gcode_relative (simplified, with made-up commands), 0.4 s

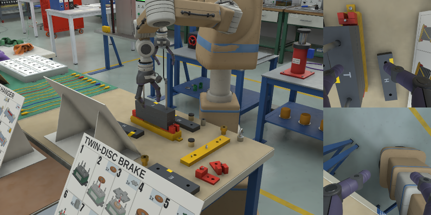R 303 -348 945, 0 0 -100, -100 0 0, 64, tips 0 -19 146, 0 62 147. L 326 282 957, -1 -1 -100, 66 75 -2, 65, tips 0 18 146, 0 -63 147. Base. Camera 181 1570 1510, 6 -91 -40, -100 -6 -1

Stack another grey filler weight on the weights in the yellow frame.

T1 G91 G1 X0.0 Y1.1 Z0.4
T2 G91 G1 X-13.2 Y103.2 Z-12.7 A0.0 B0.0 C0.0 S64.2
